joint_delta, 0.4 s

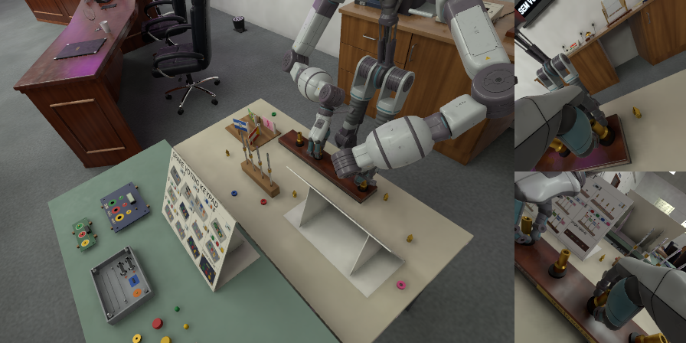R joints 32 21 -68 113 -3 -80 58, 480 112 60, 6 0 -100, 97 24 6, 16, tips 18 39 152, 34 77 154, 9 74 152. L joints 68 55 -92 88 103 -92 -136, 476 360 59, -5 -2 -100, 97 24 -6, 1, tips 6 -50 147, 34 -74 155, 9 -69 152. Torso joints 565. Base. Camera 1160 815 1017, -31 -61 -73, -80 58 -14

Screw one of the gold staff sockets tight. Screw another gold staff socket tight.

R500494500496495495504486t504507498i499496499m500498499 L499500500495498499493499t513490498i497512495m499504497 B500500500
